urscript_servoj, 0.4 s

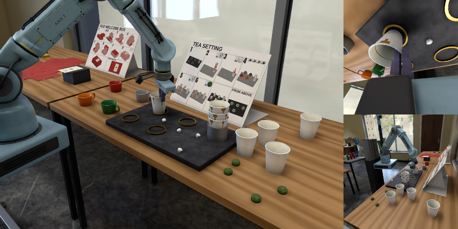R joints 32 44 5 99 -4 43 -16, 544 -238 75, 7 11 -99, -49 -86 -13, 3. Torso joints 528. Base. Camera -364 -899 505, 76 51 -41, 56 -83 -1
servoj([0.5567, 0.7764, 0.0794, 1.7193, -0.0730, 0.7468, -0.2755])
rq_move(244)
set_torso([0.528])
set_base([0.000, 0.000, 0.0000])

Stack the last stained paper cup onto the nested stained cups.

servoj([0.5662, 0.7480, 0.0777, 1.7064, -0.0883, 0.7962, -0.2943])
rq_move(255)
